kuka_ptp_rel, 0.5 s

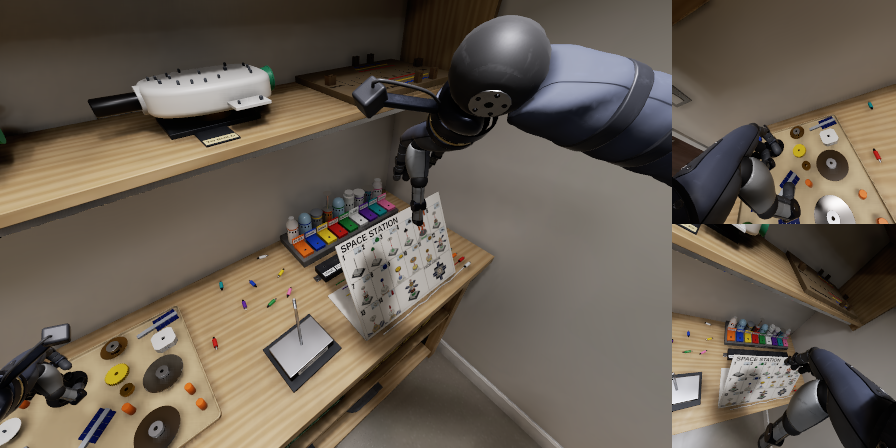R joints 106 42 -76 117 -104 97 -108, 492 -129 528, 0 0 -100, 100 0 0, 96, tips 15 -12 123, 21 106 124, 4 106 125, -13 107 122, -28 104 102. L joints -35 39 34 136 26 -80 62, 347 453 244, 17 -14 -98, -64 -77 0, 27, tips 16 -17 108, 16 -74 107, 6 -44 74, -10 -40 66, -21 -39 60. Torso joints 876. Base. Head -2 41. Camera 134 -3 776, 76 -3 -65, -3 -100 0

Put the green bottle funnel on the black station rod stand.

R: PTP_REL {A1 0.08, A2 0.01, A3 0.06, A4 -0.12, A5 0.11, A6 0.04, A7 -0.12}
L: PTP_REL {A1 -5.95, A2 -14.63, A3 6.18, A4 -7.85, A5 -8.53, A6 11.54, A7 5.47}
L: GRIP(26.3)
L: SET_thumb({thumb_x 0.1, thumb_y -0.3, thumb_z -0.3})
L: SET_index({index_x 0.1, index_y -0.5, index_z -0.1})
L: SET_middle({middle_x 0.0, middle_y 0.5, middle_z 0.2})
L: SET_ring({ring_x -1.0, ring_y 0.1, ring_z -0.1})
L: SET_little({little_x -0.4, little_y 1.2, little_z 0.7})
SET_torso({t1 -1.1})
